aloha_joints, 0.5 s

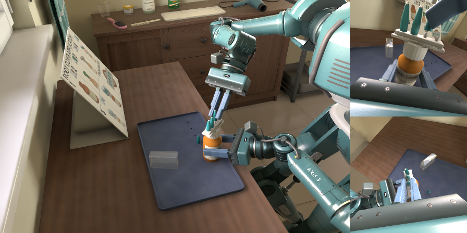R joints 72 35 -72 126 -125 71 42, 427 5 158, 46 50 -73, 74 -67 0, 11. L joints 31 38 -74 124 -28 -51 -108, 438 14 50, 84 -48 -25, -50 -87 0, 52. Torso joints 319. Base. Camera 608 638 637, -9 -80 -59, -99 14 -4
[0.539, 0.662, -1.300, 2.162, -0.491, -0.882, -1.881, 0.47, 1.265, 0.608, -1.265, 2.207, -2.186, 1.247, 0.734, 0.10, 0.319, 0.000, 0.000, 0.000]

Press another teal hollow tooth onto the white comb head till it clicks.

[0.541, 0.662, -1.303, 2.155, -0.481, -0.884, -1.883, 0.43, 1.239, 0.613, -1.281, 2.207, -2.218, 1.230, 0.732, 0.00, 0.318, 0.000, 0.000, 0.000]
